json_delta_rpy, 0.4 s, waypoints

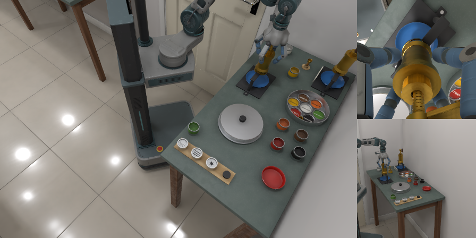R 470 -189 183, 0 0 -100, 53 -85 0, 68, tips 0 -43 157, 44 0 157, 0 44 157, -43 0 157. Base. Camera -151 -918 959, 14 52 -84, 97 -24 2

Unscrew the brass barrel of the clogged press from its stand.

{"arm": {"position": {"x": 0.3, "y": 0.1, "z": 0.3}, "rotation": {"roll": -0.1, "pitch": 0.0, "yaw": -54.0}, "thumb": {"thumb_x": 0.0, "thumb_y": 0.1, "thumb_z": 0.0}, "index": {"index_x": -0.2, "index_y": 0.0, "index_z": 0.0}, "middle": {"middle_x": 0.0, "middle_y": 0.3, "middle_z": 0.3}, "ring": {"ring_x": 0.0, "ring_y": 0.0, "ring_z": -0.1}}}
